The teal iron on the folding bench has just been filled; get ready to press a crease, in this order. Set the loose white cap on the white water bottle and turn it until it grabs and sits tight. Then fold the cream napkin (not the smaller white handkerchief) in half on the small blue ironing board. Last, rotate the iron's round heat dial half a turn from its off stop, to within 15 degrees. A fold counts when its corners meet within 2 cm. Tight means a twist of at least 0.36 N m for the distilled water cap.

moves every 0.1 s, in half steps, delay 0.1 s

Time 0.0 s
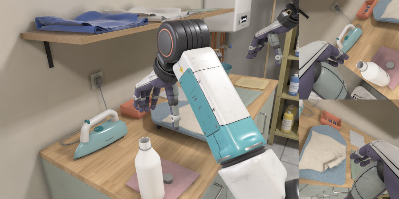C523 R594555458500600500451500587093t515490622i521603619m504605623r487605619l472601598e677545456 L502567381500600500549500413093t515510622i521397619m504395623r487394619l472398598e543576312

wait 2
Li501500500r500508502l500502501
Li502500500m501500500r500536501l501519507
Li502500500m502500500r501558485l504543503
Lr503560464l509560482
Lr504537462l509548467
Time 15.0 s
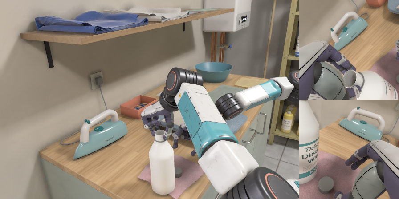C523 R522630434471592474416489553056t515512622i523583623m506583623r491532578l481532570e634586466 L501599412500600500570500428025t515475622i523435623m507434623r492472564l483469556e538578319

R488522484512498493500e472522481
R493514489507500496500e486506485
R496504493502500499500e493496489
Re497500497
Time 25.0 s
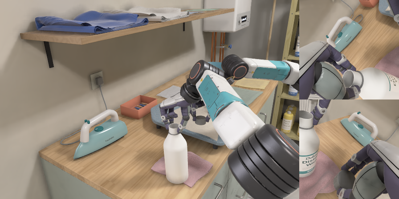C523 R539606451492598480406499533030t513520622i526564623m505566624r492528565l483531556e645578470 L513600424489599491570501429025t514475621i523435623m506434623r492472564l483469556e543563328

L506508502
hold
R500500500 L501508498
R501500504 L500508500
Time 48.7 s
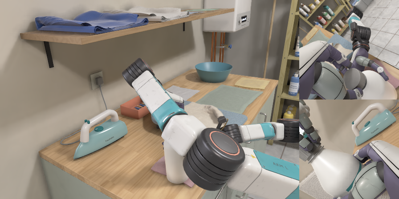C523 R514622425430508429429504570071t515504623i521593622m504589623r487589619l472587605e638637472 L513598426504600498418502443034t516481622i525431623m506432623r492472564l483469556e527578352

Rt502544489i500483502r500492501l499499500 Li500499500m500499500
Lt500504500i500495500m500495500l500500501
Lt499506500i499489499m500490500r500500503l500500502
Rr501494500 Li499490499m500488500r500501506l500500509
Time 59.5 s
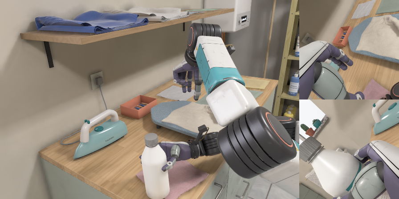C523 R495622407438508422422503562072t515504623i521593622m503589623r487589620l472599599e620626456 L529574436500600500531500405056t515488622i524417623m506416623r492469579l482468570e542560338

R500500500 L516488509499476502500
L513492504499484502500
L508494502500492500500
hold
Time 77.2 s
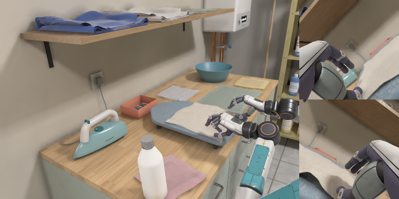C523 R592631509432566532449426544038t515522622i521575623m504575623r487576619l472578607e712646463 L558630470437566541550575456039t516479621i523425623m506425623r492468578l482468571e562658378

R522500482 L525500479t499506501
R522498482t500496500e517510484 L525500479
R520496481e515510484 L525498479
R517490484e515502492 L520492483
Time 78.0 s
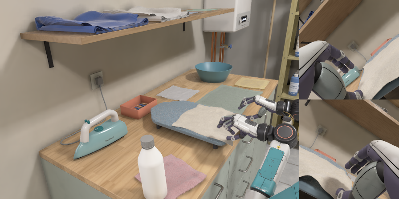C523 R602628500432566532449426544042t515518622i521575623m504575623r487576619l472578607e722648457 L569628460437567541550574456044t515484622i523425623m506425623r492468578l482468571e570663377

R530510471 L529508473e550530480
R520526481 L520522481e532520472
R511540493e511522464 L511538491
R501546502e497528463 L502546501
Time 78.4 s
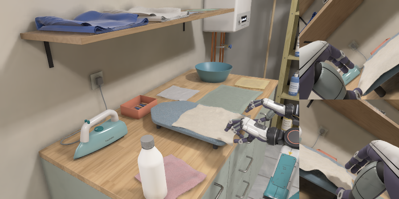C523 R608631496431566532449426544040t515520622i521575623m504575623r487576619l472578607e726651452 L574630456438567541551574456040t515481622i523425623m506425623r492468578l482468571e577667373

R494540505 L497544503
R494528506 L494530505
R494516506 L494516505
R494506505 L497506503
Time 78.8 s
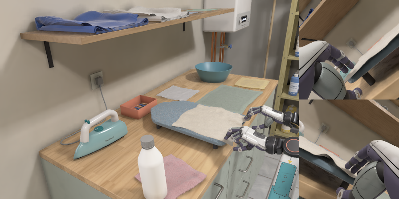C523 R607640497432566532449426544040t515520622i521575623m504575623r487576619l472578607e725655446 L573639457437566541550574456040t515480622i523425623m506425623r492468578l482468571e576668366

L499502502
hold
hold
hold
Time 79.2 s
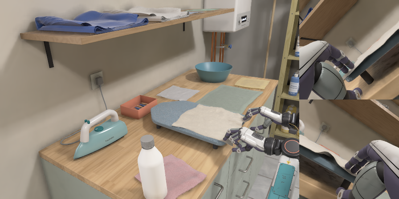C523 R606640497432566532449426544040t515520622i521575623m504575623r487576619l472578607e724655447 L573640457437566541550574456040t515480622i523425623m506425623r492468578l482468571e576668366

L502500501
R503500503 L504500501
R505500506 L503500503
L501500504
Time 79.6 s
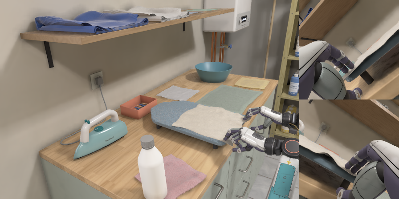C523 R606640497432566532449426544040t515520622i521575623m504575623r487576619l472578607e725655447 L573640457437567541550574456040t515480622i523425623m506425623r492468578l482468571e577668366

hold
hold
R494496498504504499500e474526482
R488494498507508496500e450544466
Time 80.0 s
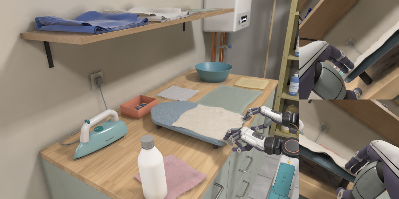C523 R607640498432566532449426544040t515520622i521575623m504575623r487576619l472578607e725655447 L573640458437567541550574456040t515480622i523425623m506425623r492468578l482468571e577668367

R483494501506510494500e438544464
R481496507506508495500e437536468 L501498498
R483504509e456522480
R487508509
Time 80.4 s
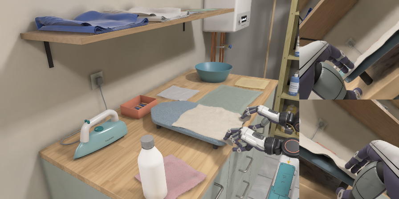C523 R604639499436566539449425543040t515520622i521575623m504575623r487576619l472578607e713664440 L573640457437567541550574456040t515480622i523425623m506425623r492468578l482468571e577669367

R498506501
R506508495
R511506491 L500500500
R512504487 L500500500
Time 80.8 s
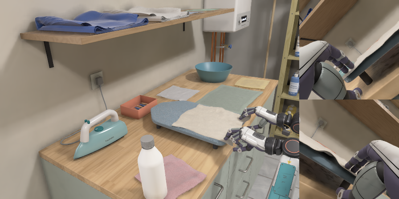C523 R603641500436566539450425543041t515520622i521576623m504577623r487576620l472578607e711665438 L574640457438567541550574456040t515480622i523425623m506425623r492468578l482468571e577669367

R513500485i500498500m501496500
R512500487
R511496491m500496499
R507494496m500495499
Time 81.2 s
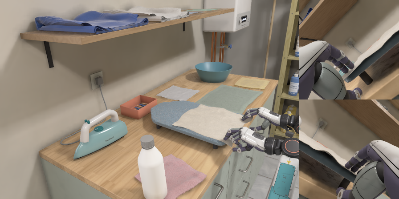C523 R605641497436566539450425543042t515520622i521576623m504578624r487576620l472578607e714665436 L573640457437567541550574456040t515480622i523425623m506425623r492468578l482468571e577669367

R504496499m500496499
L500498500
hold
hold
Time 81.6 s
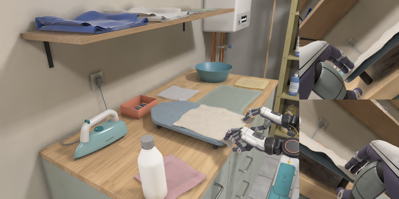C523 R606640497436566539449425543039t515520622i521575623m504574623r487576620l472578607e715665436 L573640457437567541550574456040t515480622i523425623m506425623r492468578l482468571e577669367

hold
hold
R499500498m500499500
R499500496e490508491
R500500494m499500500e490506491
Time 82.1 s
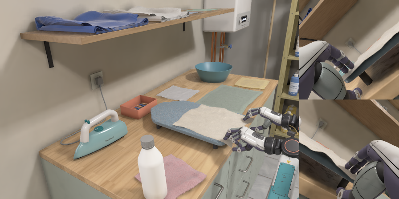C523 R606640497436566539449425543039t515520622i521575623m504574623r487576620l472578607e715665436 L573640458437567541550574456040t515480622i523425623m506425623r492468578l482468571e577669367

Re495502496
hold
L500500500
Rm500501500
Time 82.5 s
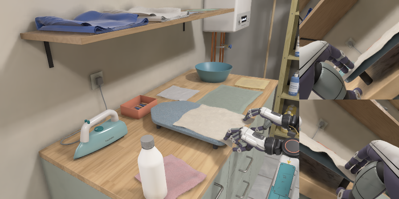C523 R606640496436566539449425543039t515520622i521575623m503574623r487576620l472578607e714666435 L574640457437567541550574456040t515480622i523425623m506425623r492468578l482468571e577669367

R500498500t500503500i500495500m501497500r500497500l500491501 Lt500498500i500502500m500503500
R500496500t500505500i500493500m501495500r500495500l500489501 L499496498t500496500i500504500m500505500
R498494499i500493500r500495500 L498494499t500496500m500505500
R496492501t500504500i500493500m500495500r500495500l500496500 L496490499t500496500i500503500m500505500
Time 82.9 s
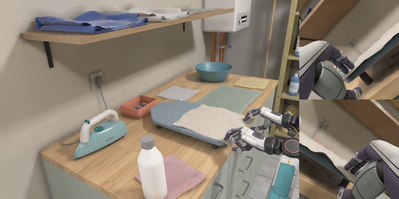C523 R606640496436566539449425543034t515522622i521570623m504573623r487573620l472571608e714666435 L573640457437567541550574456036t515479622i523427623m506428623r492468578l482468571e577669367

R496488501t500504500i500493499m500495500r500495500l500497500 L496488499t500496500i500504500m500505500
R498488501t500504500i500493499m500495500r500495500l500494500 L496488499t500496500m500505500
R499488502t500504500m500495500r500495500l500493500 L498490501t500496500i500504500m500505500
R499492502t500505500m500495500r500495500l500493500 L498492501t500496500i500504500m500505500
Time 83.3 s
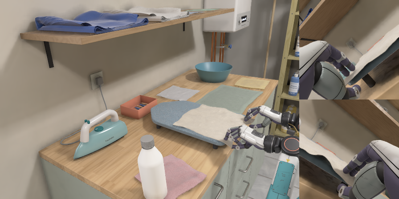C523 R605638497436566539449425543022t515527622i521562623m504566623r487567620l472565608e712666437 L572638457437567541550574456026t515474622i523431623m506434623r492468578l482468571e577668368

R499494502t500505500i500497499m500495500r500495500l500493499 L498494499t500496500i500504500m500505500
Rt500505500i500496499m500495500r500495500l500494499 Lt500496500i500504500m500505500
R501498498t500505500i500498500m500495500r500495500 Lt499496500i500504500m500505500
Rt500505500i500502501m500495500r500495500 Lt499495500i500504499m500505500
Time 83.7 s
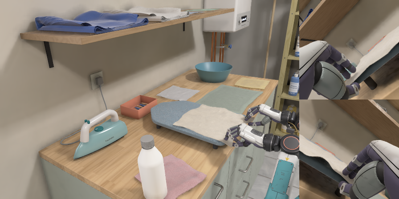C523 R605637497436566539449425543011t515533622i521557622m504560623r487560620l472555607e712665438 L572637458438567541550574456016t516469622i523436623m506440623r492468578l482468571e576668369

Rt500505500i500502501m500495500r500495500 L500500500t500495500i500504499m500505500
Rt500505500i500498500m500495500r500495500 L498500499t500495500m500505500
Rt500505500i500496499m500495500r500494500 Lt500495500i501500500m500505500
Rt500505500i500496499m500495500r500494500l500501500 Lt500495500i500499500m500505500
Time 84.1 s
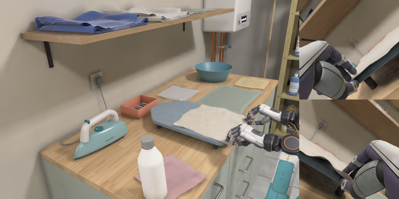C523 R605637497436566539449425543002t515538622i521558622m504554623r487554620l472554607e712665438 L572637458437567541550574456005t515464622i523441622m506446623r492468578l482468571e576668368

Rt499506500i500496499m500494500l500504501 Lt500495500m500505500
Rt499506499i500496499l500505501 Lt500495499
R502500499500502500500t500507499 Lt500493499
R504500501t500503499i500496499 Li500495501
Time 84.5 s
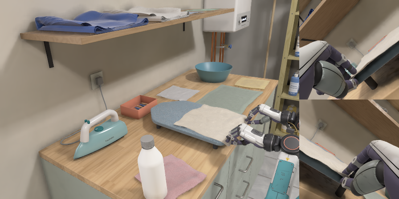C523 R605637497436566539449425543000t515540624i521554621m504550624r487548620l472558608e712665437 L572637458437566541550574456001t515461623i524440622m507449625r492468578l482468571e576668368

Rt500503498 Lt500494499
Ri500496499 Lt501490495i499500500m499508496r500501499l500500499
Ri500496498 Lt502481491i499508498m498513493r500501496l501500497
Ri500496499 Lt503473486i499512497m497516491l502501496
